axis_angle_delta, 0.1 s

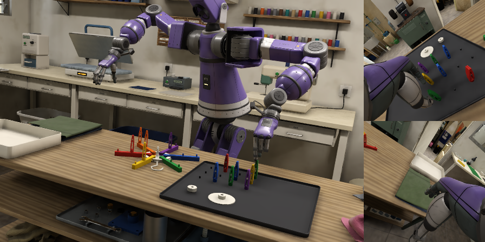R 371 -390 222, 0 0 -100, 95 30 0, 96, tips 15 -12 123, 21 106 124, 4 106 125, -13 107 122. L 252 531 93, 0 0 -100, -89 -46 0, 21, tips 15 -22 125, 15 -72 125, 6 -43 74, -10 -40 66. Base. Camera 1321 1366 489, -63 -75 -22, -78 62 9

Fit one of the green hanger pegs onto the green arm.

right position: 0.0 0.0 0.0; rotation: -0.99 -0.10 -0.05 0.1
left position: 0.1 0.1 -1.8; rotation: 0.93 0.36 -0.07 0.5; gripper: 1.2; thumb: 0.0 -0.7 0.0; index: 0.0 0.5 0.0; middle: 0.0 0.0 0.0; ring: 0.0 0.0 0.0
base: 0.0 0.0 0.0
